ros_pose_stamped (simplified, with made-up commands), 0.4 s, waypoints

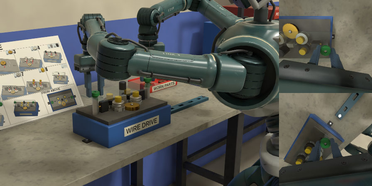R 392 -97 156, 1 0 -100, -90 -43 -1, 28. L 497 114 154, 0 1 -100, 63 78 0, 29. Base. Camera -4 1191 514, 30 -91 -29, -95 -31 0
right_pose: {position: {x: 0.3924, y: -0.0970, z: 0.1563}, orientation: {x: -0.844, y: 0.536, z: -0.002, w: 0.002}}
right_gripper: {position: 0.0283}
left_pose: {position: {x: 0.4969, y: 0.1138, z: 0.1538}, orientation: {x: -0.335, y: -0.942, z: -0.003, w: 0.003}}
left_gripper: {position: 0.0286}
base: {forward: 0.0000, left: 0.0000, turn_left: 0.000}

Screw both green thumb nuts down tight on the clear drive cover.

right_pose: {position: {x: 0.3923, y: -0.0971, z: 0.1563}, orientation: {x: -0.844, y: 0.536, z: -0.002, w: 0.003}}
right_gripper: {position: 0.0463}
left_pose: {position: {x: 0.4961, y: 0.1132, z: 0.1538}, orientation: {x: -0.339, y: -0.941, z: -0.003, w: 0.003}}
left_gripper: {position: 0.0456}
